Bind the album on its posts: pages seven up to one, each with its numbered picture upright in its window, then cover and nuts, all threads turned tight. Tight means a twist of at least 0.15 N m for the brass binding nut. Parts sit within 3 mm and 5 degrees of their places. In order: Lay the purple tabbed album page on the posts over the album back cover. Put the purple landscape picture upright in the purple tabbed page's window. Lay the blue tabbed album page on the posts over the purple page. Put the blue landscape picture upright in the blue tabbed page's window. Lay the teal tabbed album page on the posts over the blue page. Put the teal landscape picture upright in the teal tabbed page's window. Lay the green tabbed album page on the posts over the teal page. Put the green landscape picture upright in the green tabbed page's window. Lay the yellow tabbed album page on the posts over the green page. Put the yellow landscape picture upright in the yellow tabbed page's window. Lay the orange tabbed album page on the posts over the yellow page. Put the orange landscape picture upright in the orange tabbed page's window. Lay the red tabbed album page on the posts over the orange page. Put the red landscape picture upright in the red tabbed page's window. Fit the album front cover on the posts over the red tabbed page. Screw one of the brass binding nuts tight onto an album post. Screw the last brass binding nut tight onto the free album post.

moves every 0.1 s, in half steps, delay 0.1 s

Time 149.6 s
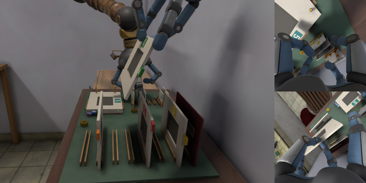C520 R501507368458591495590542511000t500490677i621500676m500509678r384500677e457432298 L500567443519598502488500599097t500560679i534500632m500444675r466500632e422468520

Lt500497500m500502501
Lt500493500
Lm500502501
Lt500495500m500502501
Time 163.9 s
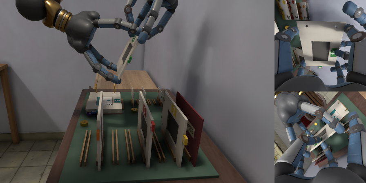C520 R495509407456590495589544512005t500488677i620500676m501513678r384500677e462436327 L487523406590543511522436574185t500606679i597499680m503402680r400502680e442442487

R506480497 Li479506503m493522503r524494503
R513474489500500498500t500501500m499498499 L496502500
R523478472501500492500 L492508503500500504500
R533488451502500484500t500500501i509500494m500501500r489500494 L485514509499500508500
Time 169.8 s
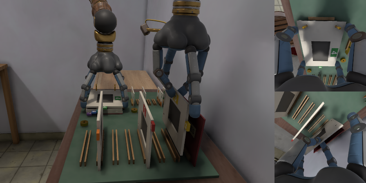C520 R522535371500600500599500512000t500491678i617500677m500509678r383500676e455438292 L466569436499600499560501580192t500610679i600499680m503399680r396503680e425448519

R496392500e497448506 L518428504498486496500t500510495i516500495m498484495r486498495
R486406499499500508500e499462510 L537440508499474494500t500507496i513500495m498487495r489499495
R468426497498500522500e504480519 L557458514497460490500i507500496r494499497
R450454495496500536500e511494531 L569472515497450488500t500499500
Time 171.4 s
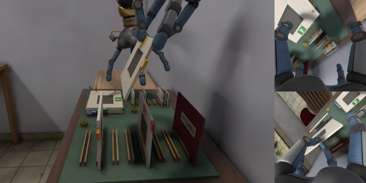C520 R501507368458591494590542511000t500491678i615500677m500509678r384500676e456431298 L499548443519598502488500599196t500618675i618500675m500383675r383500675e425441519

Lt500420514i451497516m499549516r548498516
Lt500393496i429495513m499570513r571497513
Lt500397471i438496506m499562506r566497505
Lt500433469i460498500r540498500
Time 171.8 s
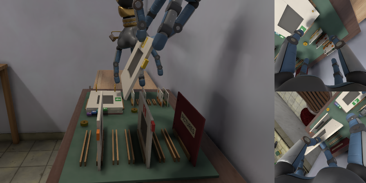C520 R501507368458591494590542511000t500491678i615500677m500509678r384500676e456431298 L499548443519598502488500599062t500519686i562496691m499438691r438498692e425441519

Lt500469480i483499499m500517499
Lt500493494i493500498m500507498r505500498
Lt500505504i489502490m500508491r511501490
Lt500512509i492504470m501509471r507503471
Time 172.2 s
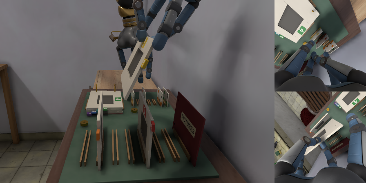C520 R501507368458591494590542511000t500491678i615500677m500509678r384500676e456431298 L499548443519598502488500599000t500473661i533495689m499465690r467496689e425441519

Lt500524516i497504452m501503451r498503451
Li511503455m501495451r491502458
Lt500522514m501502463r490501476
Lt500508504i509501490r494501493
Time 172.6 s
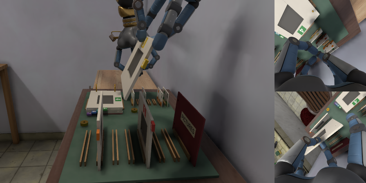C520 R501507368458591494590542511000t500491678i615500677m500509678r384500676e456431298 L499548443519598502488500599006t500495676i528500638m500469639r471499639e425441519

Lt500504502i504500497m500497497r496500496
Lr498500496
Lt500510504m500505502
Lt500510504m500505502r499500498
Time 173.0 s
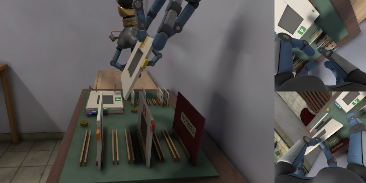C520 R501507368458591494590542511000t500491678i615500677m500509678r384500676e456431298 L499548443519598502488500599015t500500679i534500632m500466632r466500633e425441519

Lt500510504m500505502
Lt500510503m500502503
Lt500510503m500500503
Lt500510503m500500504
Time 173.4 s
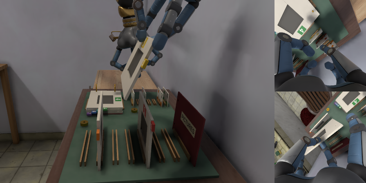C520 R501507368458591494590542511000t500491678i615500677m500509678r384500676e456431298 L499548443519598502488500599024t500514684i535500632m500471636r466500632e425441519

Lt500510502m500499504
Lt500510502m500499504
Lt500510502m500499504
Lt500510501m500499504
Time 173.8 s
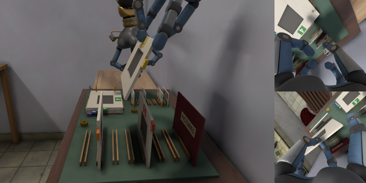C520 R501507368458591494590542511000t500491678i615500677m500509678r384500676e456431298 L499548443519598502488500599038t500527687i535500632m500470641r466500632e425441519

Lt500511501m500499504
Lt500511501m500499504
Lt500510500m500498504
L504500500t500515500m500498505
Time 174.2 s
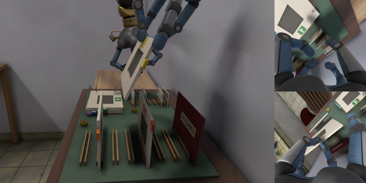C520 R501507368458591494590542511000t500491678i615500677m500509678r384500676e456431298 L499548443519598502488500599053t500541689i535500632m500469647r466500632e425441519

L516502502t500515499m500497505
L534506503t500515499m500497505e516514478
L556510506t500515498m500497505e524518466
L572514507t500514497m500497505e526526462
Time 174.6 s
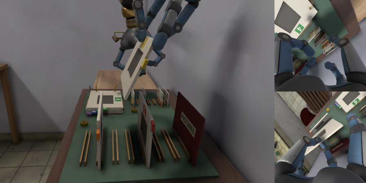C520 R501507368458591494590542511000t500491678i615500677m500509678r384500676e457431298 L505549444519598502488500599075t500559687i535500632m500465653r466500632e428443515

L582516508t500514497m500497505e527536456
L579516510t500506497m500497505e529536451
L567522509t500500498m500497505e527536451
L548524507t500495498m500497505
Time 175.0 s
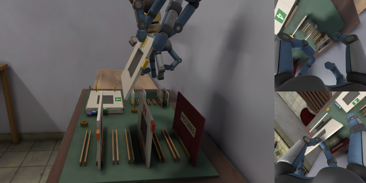C520 R501507368458591494590542511000t500491678i615500677m500509678r384500676e456431298 L522554446518598502488500599092t500573684i535500632m500461659r466500632e434449506

L526524503t500494498m500496504
L512518501t500493498m500496504
L502512500t500492497m500496504
L496506500t500494497m500496504
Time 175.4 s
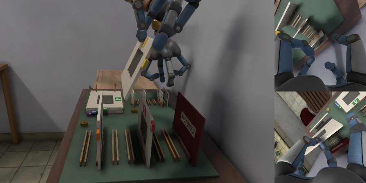C520 R501507368458591494590542511000t500491678i615500677m500509678r384500676e456431298 L528559447519598502488500599089t500565681i535500632m500457665r466500632e435453503

Lm500496504
Lm500496504
L498498502m500496504
Lm500496504
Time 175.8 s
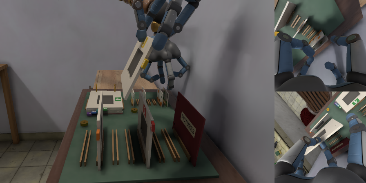C520 R501507368458591494590542511000t500491678i615500677m500509678r384500676e456431298 L528560447519598502488500599089t500560679i535500632m500451670r466500632e435453504

Lm500495504
Lm500495503
Lm500498501
L498500500m500498501
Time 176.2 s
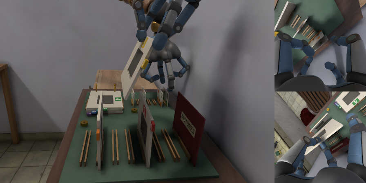C520 R501507368458591494590542511000t500491678i615500677m500509678r384500676e456431298 L528560447519598502488500599095t500560679i535500632m500445675r466500632e435453504

L498502500m500498501
L496504500
L496506500m500498501
L498508502
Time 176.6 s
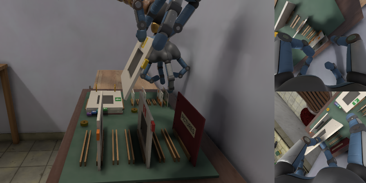C520 R501507368458591494590542511000t500491678i615500677m500509678r384500676e456431298 L528561447519598502488500599097t500560679i535500632m500444676r466500632e435454503

L498510502m500498501
L498512500
L498516500m500498501
L496518500
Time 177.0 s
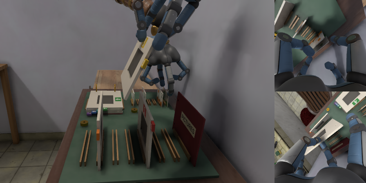C520 R501507368458591494590542511000t500491678i615500677m500509678r384500676e456431298 L528564447519598502488500599099t500560679i535500632m500442677r466500632e435457503

L496514500m500498501
L498508500
L498504500m500498501
hold
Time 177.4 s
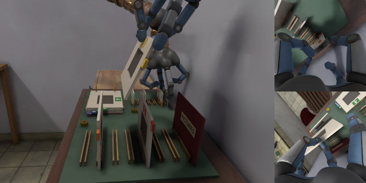C520 R501507368458591494590542511000t500491678i615500677m500509678r384500676e456431298 L528567447519598502488500599101t500560679i535500632m500440678r466500632e435458502

Lm500498501
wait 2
Lt500495500m500502501
hold
Lt500495500m500503501
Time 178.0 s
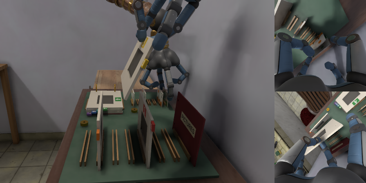C520 R501507368458591494590542511000t500491678i615500677m500509678r384500676e456431298 L528567447519598502488500599098t500556679i535500632m500439679r466500632e435458502

Lt500496500m500504500
Lm500504500
Lm500504500
Lm500504500
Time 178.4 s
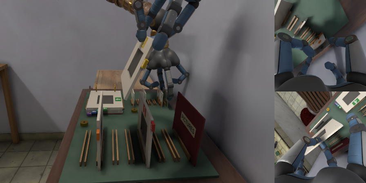C520 R501507368458591494590542511000t500491678i615500677m500509678r384500676e456431298 L528567447519598502488500599090t500553679i535500632m500443680r466500632e435458502

Lm500504500
Lm500504500
Lm500504500
Lm500505499
hold
Lt500498500
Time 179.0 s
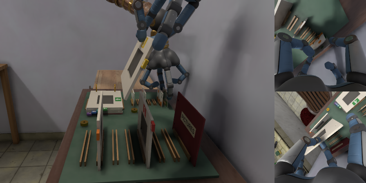C520 R501507368458591494590542511000t500491678i615500677m500509678r384500676e456431298 L528567447519598502488500599086t500553679i535500632m500448679r466500632e435458502

L498492502t500497500e507498489
L496482502t500496500
L496462500t500495500
L496442500
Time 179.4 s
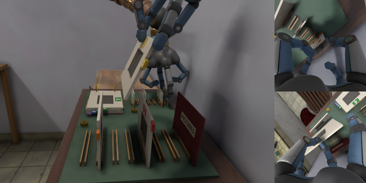C520 R501508368458591494590542511000t500491678i615500677m500509678r384500676e456431298 L528563447519598502488500599085t500552680i535500632m500448679r466500632e435455503

L488430499500500502500e499464506
L474430497500500504500e497458510
L450448497499500508500
L426470494499500510500
